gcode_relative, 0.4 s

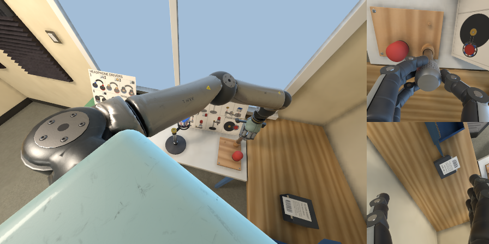R 408 -536 473, 0 0 -100, 0 100 0, 126, tips 0 -75 145, 23 74 147, 0 74 147, -23 74 147. L 626 -22 171, 0 0 -100, 93 38 0, 34, tips 0 27 145, 23 -8 147, 0 -25 147, -23 -12 146. Base. Head 38 55. Camera 112 41 819, 45 36 -82, 62 -78 0

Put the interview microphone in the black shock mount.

T2 G91 G1 X-0.6 Y1.0 Z55.0 A0.0 B0.0 C0.0 S19.5
